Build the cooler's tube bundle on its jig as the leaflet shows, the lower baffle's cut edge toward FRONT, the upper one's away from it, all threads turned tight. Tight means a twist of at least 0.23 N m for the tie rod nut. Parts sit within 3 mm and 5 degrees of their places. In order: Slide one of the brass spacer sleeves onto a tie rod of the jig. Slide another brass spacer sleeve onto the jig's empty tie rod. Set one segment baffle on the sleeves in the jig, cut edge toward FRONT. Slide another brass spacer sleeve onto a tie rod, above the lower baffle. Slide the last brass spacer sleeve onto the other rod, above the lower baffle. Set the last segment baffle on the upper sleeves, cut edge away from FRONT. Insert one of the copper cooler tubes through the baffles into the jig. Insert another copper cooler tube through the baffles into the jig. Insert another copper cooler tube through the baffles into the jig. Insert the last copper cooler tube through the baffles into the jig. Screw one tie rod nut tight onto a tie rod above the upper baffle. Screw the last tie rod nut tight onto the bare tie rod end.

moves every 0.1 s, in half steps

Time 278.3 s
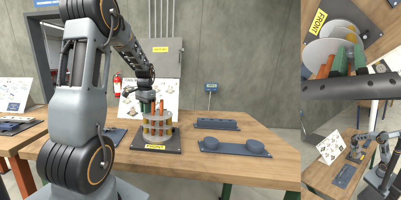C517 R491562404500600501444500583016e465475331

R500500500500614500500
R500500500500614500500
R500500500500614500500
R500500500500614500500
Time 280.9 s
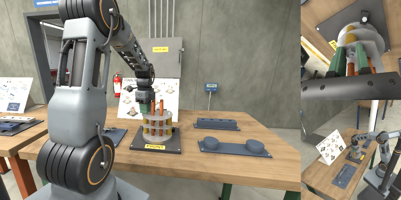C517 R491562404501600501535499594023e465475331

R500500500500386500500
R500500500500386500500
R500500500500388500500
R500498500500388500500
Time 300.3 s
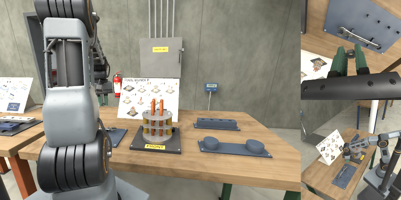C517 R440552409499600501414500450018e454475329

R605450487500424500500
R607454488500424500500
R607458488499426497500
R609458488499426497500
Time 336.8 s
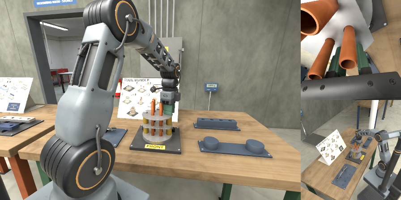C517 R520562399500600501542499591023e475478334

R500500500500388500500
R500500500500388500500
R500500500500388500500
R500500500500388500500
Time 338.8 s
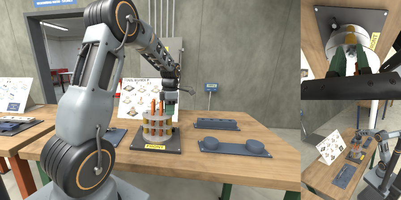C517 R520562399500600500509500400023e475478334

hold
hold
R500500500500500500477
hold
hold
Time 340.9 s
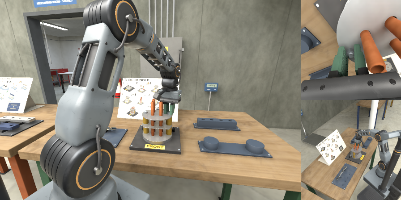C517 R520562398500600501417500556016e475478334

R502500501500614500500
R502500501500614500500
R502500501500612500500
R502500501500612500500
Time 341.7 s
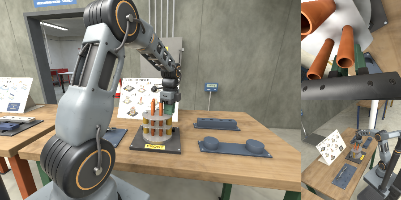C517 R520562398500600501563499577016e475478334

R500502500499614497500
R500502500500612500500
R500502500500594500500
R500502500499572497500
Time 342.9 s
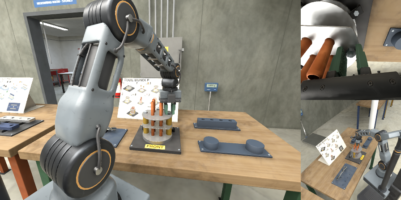C517 R520562398500600501600500505026e475478334

hold
hold
hold
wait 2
R500488500
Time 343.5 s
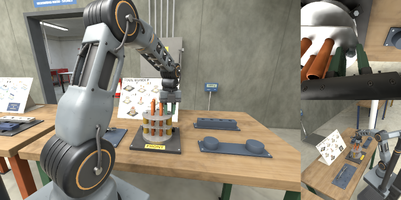C517 R520562398500600501600500505024e475478334

R500472500
R500448500
R499430497
R494416492
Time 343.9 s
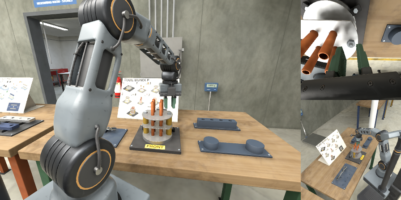C517 R520552398501600501600499505024e473477331

R490412484500500500536
R483420476
R479434468
R480456471
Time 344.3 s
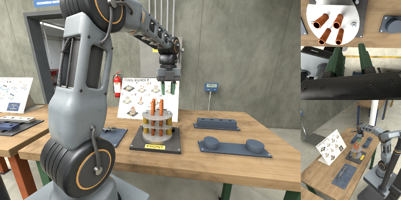C517 R516535394501600501600499505036e468474324

R484476476
R492490487
hold
hold
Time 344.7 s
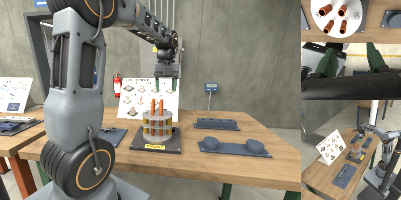C517 R514532390501600501600499505060e466473320

hold
hold
hold
hold
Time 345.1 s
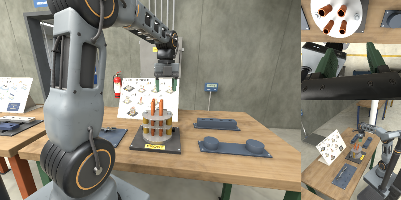C517 R514532390501600501600499505060e466473320

hold
hold
hold
hold
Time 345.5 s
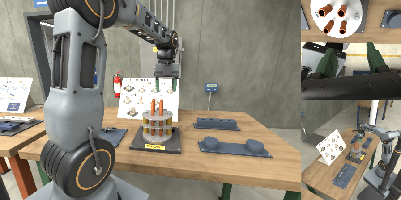C517 R514532390501600501600499505060e466473321

done
